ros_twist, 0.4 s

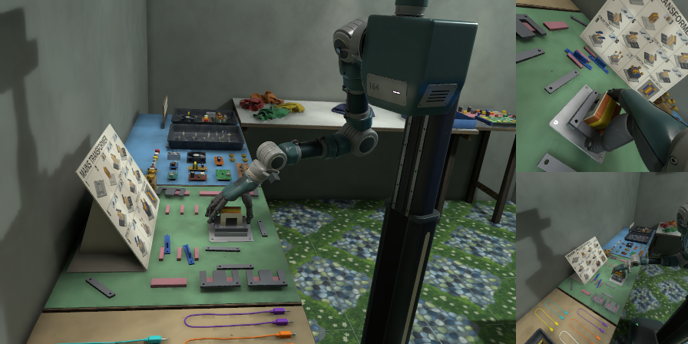R 353 -262 34, -1 -2 -100, 97 -25 -1, 95, tips 21 7 125, 23 123 116, 4 111 124, -14 125 114, -30 109 99. Base. Camera 897 803 644, -47 -81 -35, -88 48 7

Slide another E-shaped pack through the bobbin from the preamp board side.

twist: {linear: {x: -0.001, y: 0.000, z: 0.000}, angular: {x: 0.00, y: 0.00, z: 0.00}}
gripper: {position: 0.096}
thumb: {thumb_x: -0.007, thumb_y: -0.035, thumb_z: 0.006}
index: {index_x: 0.000, index_y: 0.000, index_z: 0.000}
middle: {middle_x: -0.002, middle_y: 0.062, middle_z: -0.015}
ring: {ring_x: 0.000, ring_y: 0.000, ring_z: 0.000}
little: {little_x: 0.000, little_y: 0.000, little_z: 0.000}
cmd_vel: {linear: {x: 0.000, y: 0.000}, angular: {z: 0.000}}
